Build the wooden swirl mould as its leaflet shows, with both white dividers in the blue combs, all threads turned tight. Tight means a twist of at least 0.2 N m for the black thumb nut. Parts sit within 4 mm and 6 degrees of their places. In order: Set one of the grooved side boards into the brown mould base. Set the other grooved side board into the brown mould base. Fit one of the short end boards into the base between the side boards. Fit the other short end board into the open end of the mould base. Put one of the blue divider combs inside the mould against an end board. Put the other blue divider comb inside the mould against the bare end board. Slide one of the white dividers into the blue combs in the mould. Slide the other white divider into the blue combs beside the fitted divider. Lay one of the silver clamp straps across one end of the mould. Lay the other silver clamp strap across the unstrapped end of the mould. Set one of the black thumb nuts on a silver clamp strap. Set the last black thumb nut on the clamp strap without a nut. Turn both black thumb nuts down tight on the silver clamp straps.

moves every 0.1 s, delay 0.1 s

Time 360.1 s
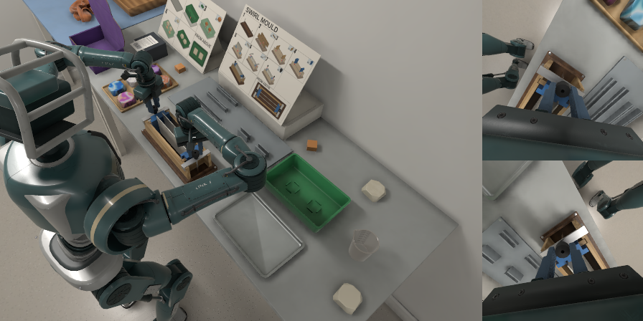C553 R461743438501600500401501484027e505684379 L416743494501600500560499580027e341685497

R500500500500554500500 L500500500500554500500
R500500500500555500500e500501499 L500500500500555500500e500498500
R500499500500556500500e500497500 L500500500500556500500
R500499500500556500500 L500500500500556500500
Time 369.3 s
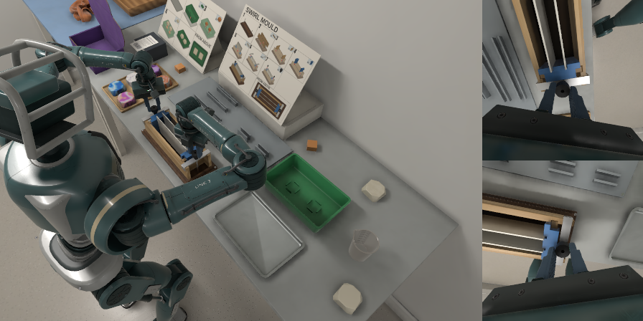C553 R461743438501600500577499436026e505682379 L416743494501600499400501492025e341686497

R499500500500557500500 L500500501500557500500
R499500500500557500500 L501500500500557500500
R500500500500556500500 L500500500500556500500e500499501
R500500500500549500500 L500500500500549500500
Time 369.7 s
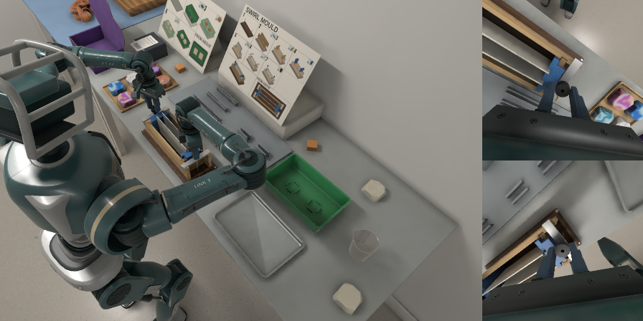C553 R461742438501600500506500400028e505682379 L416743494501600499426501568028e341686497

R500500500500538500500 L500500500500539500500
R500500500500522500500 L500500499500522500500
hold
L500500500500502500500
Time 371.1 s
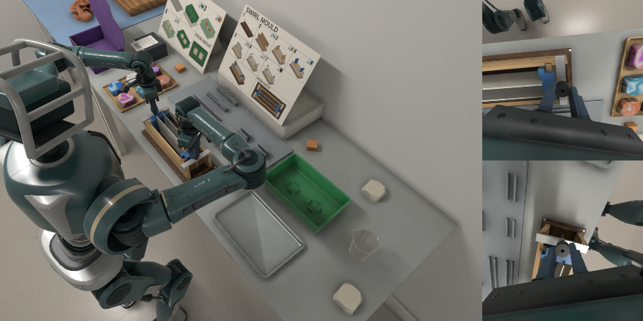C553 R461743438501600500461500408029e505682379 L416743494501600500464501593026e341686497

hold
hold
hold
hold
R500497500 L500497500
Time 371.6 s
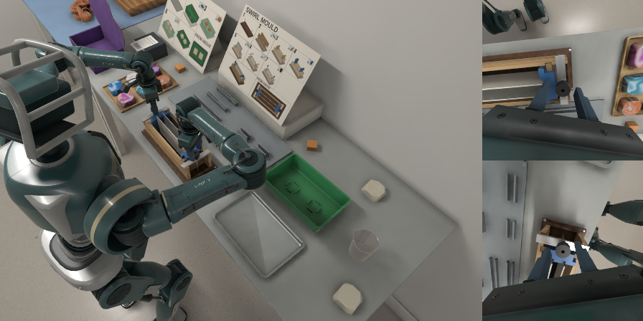C553 R461743438501600500460500408045e505682379 L416743494501600500465501594045e341686497

R500491500 L499492500
R500482499501499500500 L498482500500499499500
R502472498502497499500 L497472501501497498500
R506466494504492497525 L493466505502492496525
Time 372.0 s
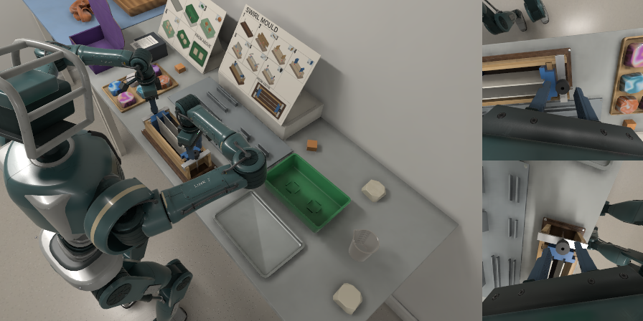C553 R461737438501600501461501408045e505678378 L416737494502600500464501593045e340684497

R511466489507484495500 L487467509504485493500
R514470486509478494500e510484468 L481470513506479491500
R516475484510476493500 L478474515507475489500e464493490
R516478484511476493500 L478477515507475489500e466495489
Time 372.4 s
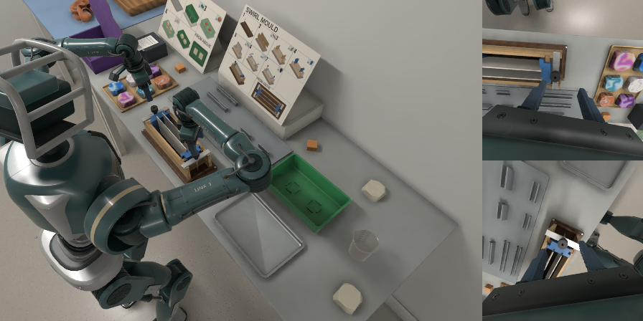C553 R466724433507599513486514402069e509672366 L410724499512599509443500582069e327680494

R515480485510478494500 L480480514506478490500e470498489
R512484488508482495500 L484484512505483492500e477497490
R508489492505488497500 L489489509503488495500e484498493
R504494496502494498500 L494494505501493497500e494501497
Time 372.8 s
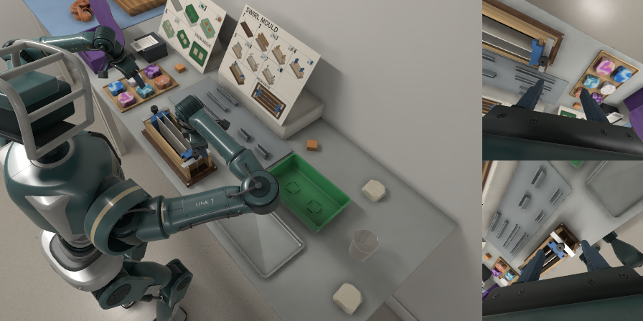C553 R471716427509595529517527405070e511672352 L402716504521595522421503561070e316679490

Le497500499
R500501500500499500500
R500501500
hold
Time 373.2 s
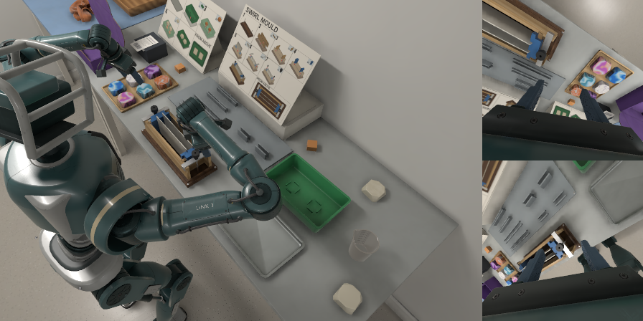C553 R472715427509595530521528406070e511671351 L401715505522595523419505558070e316679489

hold
hold
hold
hold
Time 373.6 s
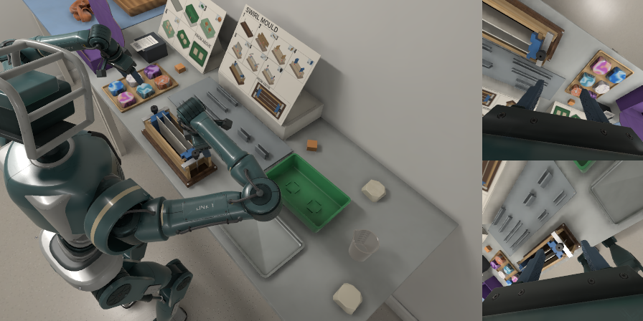C553 R472715427509595530521528406070e511671351 L401715505522595523419505558070e316679489

hold
hold
hold
hold
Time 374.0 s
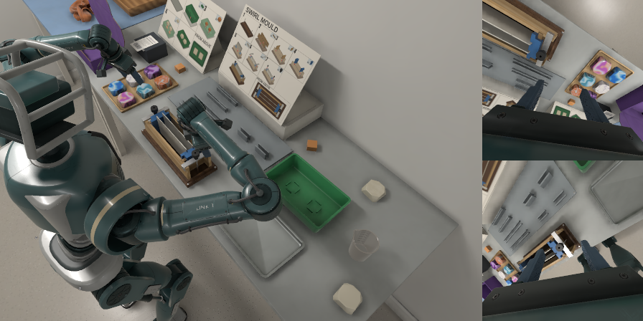C553 R472715427509595530521528406070e511671351 L401715505522595523419505558070e316679489

done
